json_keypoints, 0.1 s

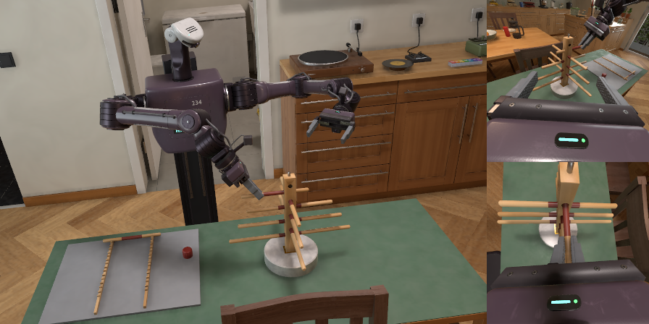R 618 150 1024, 22 58 -79, 97 -9 21, 10. L 430 428 1080, 70 -68 -23, -69 -72 0, 110. Base. Camera 1688 -64 1732, -87 14 -48, 20 98 -7
{"right": {"points": [591.8, 81.0, 1118.6, 603.1, 151.4, 1020.9, 632.6, 148.8, 1027.1]}, "left": {"points": [345.8, 509.1, 1107.4, 384.8, 381.2, 1080.2, 475.0, 474.9, 1079.8]}, "base": [0.0, 0.0, 0.000]}

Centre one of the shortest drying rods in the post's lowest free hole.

{"right": {"points": [593.2, 97.3, 1118.6, 609.7, 167.4, 1022.0, 629.2, 165.7, 1026.2]}, "left": {"points": [345.7, 509.0, 1107.6, 384.7, 381.1, 1080.3, 474.9, 474.7, 1079.9]}}
